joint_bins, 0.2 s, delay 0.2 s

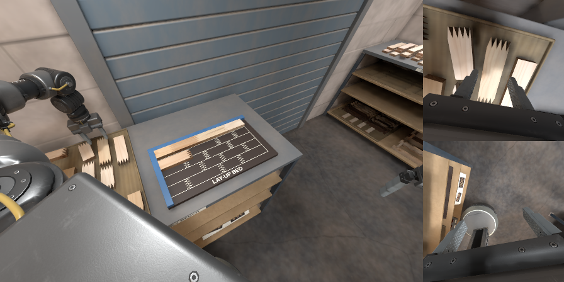R joints 119 42 -122 108 -72 17 153, 506 -330 231, 0 0 -100, 0 -100 0, 110. L joints 83 87 -100 69 -74 6 -51, 318 745 80, 0 0 -100, 84 -55 0, 58. Torso joints 804. Base. Head 29 49. Camera 119 38 647, 58 32 -75, 48 -88 0

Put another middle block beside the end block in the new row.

128 128 128 128 128 128 128 255 115 124 122 126 147 133 133 134 128 128 128 128 128 128
